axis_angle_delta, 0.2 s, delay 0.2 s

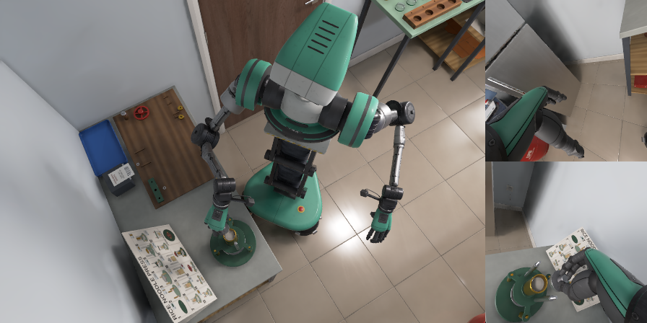R 520 -119 336, 0 0 -100, 100 5 0, 7, tips 16 36 124, 24 59 125, 6 58 125, -10 43 56, -22 42 50. L 225 439 122, -1 0 -100, -98 -18 1, 96, tips 15 12 123, 21 -101 126, 4 -106 126, -13 -107 122, -28 -104 102. Base. Camera 700 122 1609, -33 -20 -92, -41 91 -5

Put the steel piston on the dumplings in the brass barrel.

right position: 0.1 0.3 0.1; rotation: -0.98 0.20 0.02 0.1; gripper: 0.0; thumb: 0.0 1.1 -0.4; index: -0.2 -0.7 -0.2; middle: 0.0 -0.5 -0.2; ring: 0.0 0.0 0.0; little: 0.0 0.0 0.0
left position: 0.1 0.2 -0.1; rotation: -0.85 0.53 -0.06 0.1; thumb: 0.0 0.0 0.0; index: 0.0 -0.4 -0.1; middle: 0.0 0.0 0.0; little: 0.0 0.0 0.0
base: -0.3 -1.9 3.9
